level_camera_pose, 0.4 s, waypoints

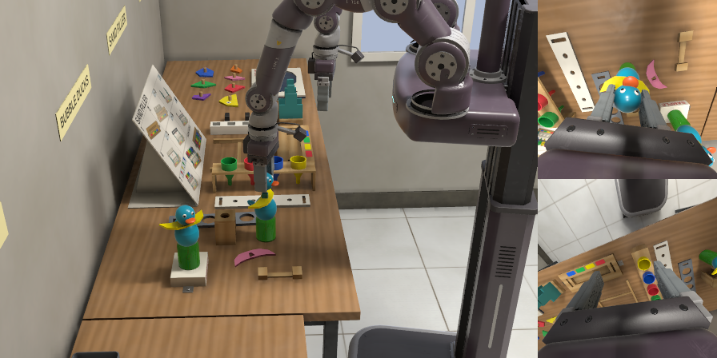R 143 710 1737, 0 100 0, -17 0 -99, 88. L -22 801 1440, 1 100 0, -30 0 -95, 43. Base. Camera 963, -1 48 88, 100 1 0
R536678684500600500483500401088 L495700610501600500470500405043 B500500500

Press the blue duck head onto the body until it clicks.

L495705610501600500470500405033
